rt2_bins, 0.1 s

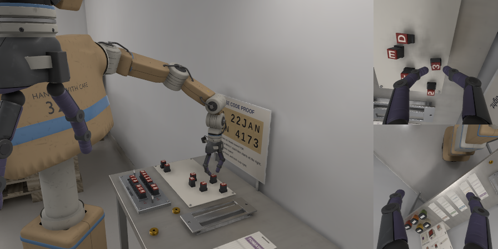R 338 -371 481, 0 0 -100, 0 100 0, 126, tips 0 -74 146, 0 74 147. L 386 496 57, 0 0 -100, 61 79 0, 29, tips 0 23 146, 0 -23 147. Base. Camera 580 -618 630, -26 92 -30, 96 28 0

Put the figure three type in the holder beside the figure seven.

0 128 128 128 128 128 128 0 128 128 128 128 128 128 128 128 124 128 128 128 197 128 128 128 128 128 128 128 128 128
